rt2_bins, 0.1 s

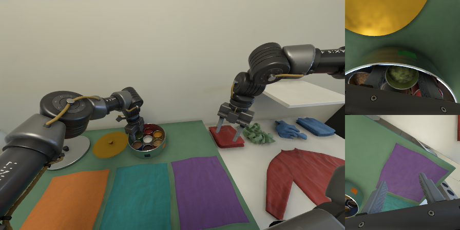R 404 -322 1043, -10 14 -98, -82 -57 0, 61. L 644 65 869, 0 0 -100, 81 -59 0, 56. Base. Head -14 37. Camera 134 -21 1397, 77 -20 -61, -25 -97 0

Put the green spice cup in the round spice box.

0 128 128 128 128 128 128 113 128 128 128 128 128 128 91 128 128 128 128 128
